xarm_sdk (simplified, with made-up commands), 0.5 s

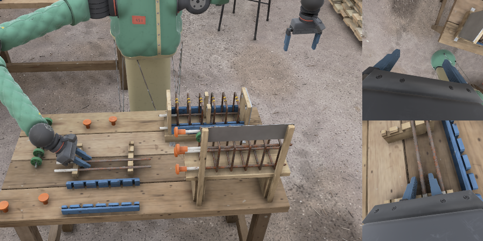R 821 -288 27, 3 67 -74, 100 -5 0, 30. L 556 605 330, 0 0 -100, 0 -100 0, 110. Base. Camera 1837 -66 1154, -73 10 -68, 13 99 2
right.set_servo_cartesian([820.7, -288.5, 27.4, 179.9, -42.0, 87.2])
right.set_gripper_position(233)
left.set_servo_cartesian([555.6, 605.3, 329.5, 179.9, 0.1, -0.1])
left.set_gripper_position(850)
base.move(0.0, 0.0, 0.0)

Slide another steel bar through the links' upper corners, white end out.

right.set_servo_cartesian([820.9, -288.4, 26.9, 179.4, -41.9, 87.6])
right.set_gripper_position(24)
left.set_servo_cartesian([555.7, 605.3, 329.5, 179.9, 0.1, 0.0])
base.move(0.0, 0.2, 0.0)
